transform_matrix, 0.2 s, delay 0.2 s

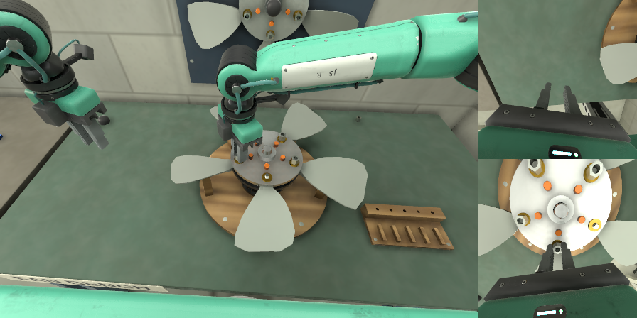R 483 21 132, 1 0 -100, -85 -53 0, 16. L 443 323 205, 0 0 -100, -29 -96 0, 26. Base. Head 3 50. Camera 133 6 532, 64 3 -77, 5 -100 0
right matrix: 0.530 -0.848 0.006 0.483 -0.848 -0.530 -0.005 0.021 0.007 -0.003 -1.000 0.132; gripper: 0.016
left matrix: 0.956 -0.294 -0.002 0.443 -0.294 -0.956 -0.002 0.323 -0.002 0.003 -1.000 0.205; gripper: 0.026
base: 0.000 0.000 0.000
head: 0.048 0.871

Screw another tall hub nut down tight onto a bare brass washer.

right matrix: 0.486 -0.874 0.003 0.484 -0.874 -0.486 -0.002 0.022 0.003 -0.002 -1.000 0.134; gripper: 0.000
left matrix: 0.956 -0.294 -0.002 0.442 -0.294 -0.956 -0.002 0.323 -0.001 0.002 -1.000 0.205
head: 0.045 0.872
